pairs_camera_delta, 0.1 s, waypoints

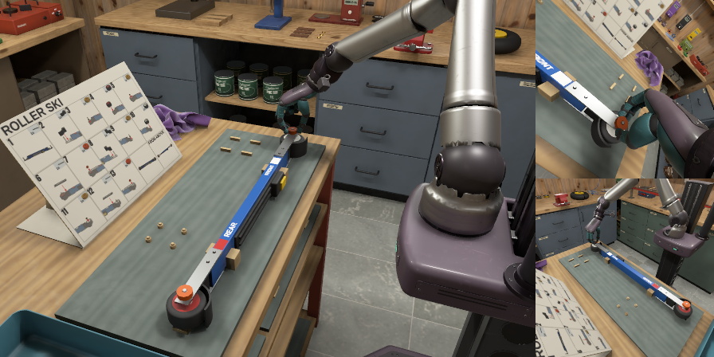R 69 -140 1276, 0 84 54, -98 -11 17, 19, tips 15 28 124, 24 63 125, 6 62 125, -10 42 57, -22 41 52. Base. Camera 676, 1 -83 -55

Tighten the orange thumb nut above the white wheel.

position x=+0 y=+1 z=+0 rotation rx=+0.6 ry=+33.0 rz=+21.9 grip=-14 thumb thumb_x=+2 thumb_y=+13 thumb_z=-3 index index_x=-1 index_y=-7 index_z=-2 middle middle_x=+0 middle_y=-4 middle_z=-2 ring ring_x=+0 ring_y=+1 ring_z=-1 little little_x=+0 little_y=+0 little_z=+0 | base forward=+0 left=+0 turn_left=+0.0
